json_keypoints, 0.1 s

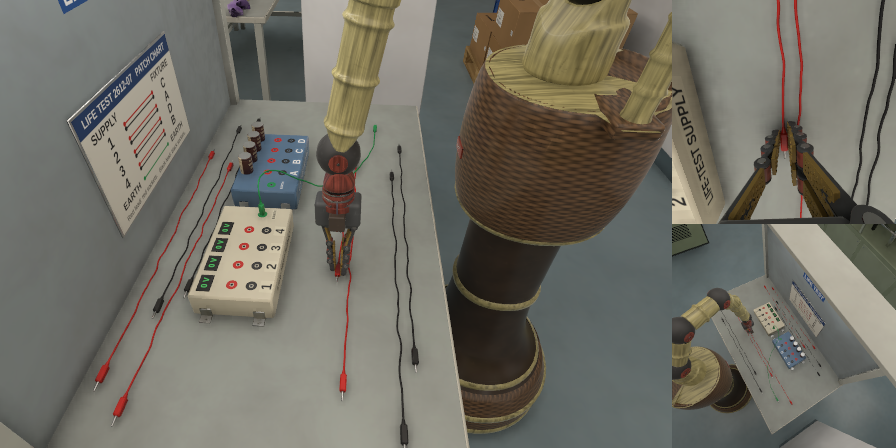R 471 235 20, -1 8 -100, -100 1 1, 11. Base. Camera 435 872 730, 5 -73 -68, -100 -7 0
{"arm": {"points": [472.6, 225.8, 140.1, 486.7, 234.9, 20.3, 455.8, 235.1, 20.7]}, "base": [0.0, 0.0, 0.000]}

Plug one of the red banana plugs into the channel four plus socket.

{"arm": {"points": [474.0, 225.4, 147.1, 483.8, 235.1, 27.4, 463.8, 235.2, 27.5]}}
